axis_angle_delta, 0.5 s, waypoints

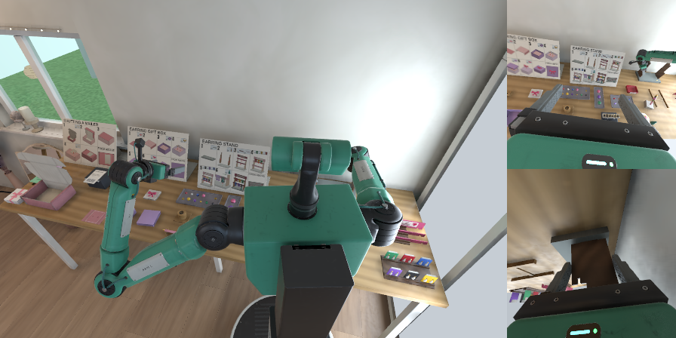R 708 -238 82, -11 -58 -81, 97 -23 3, 79. L 336 454 487, 80 -29 -53, -34 -94 0, 110. Base. Camera -404 135 1096, 76 0 -65, -2 -100 -2

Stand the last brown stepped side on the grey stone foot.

right position: 0.0 0.1 0.0; rotation: 0.97 -0.13 0.20 0.4; gripper: 9.4
left position: 0.1 0.0 0.0; rotation: 1.00 0.03 -0.08 0.1
base: 0.0 0.0 0.0
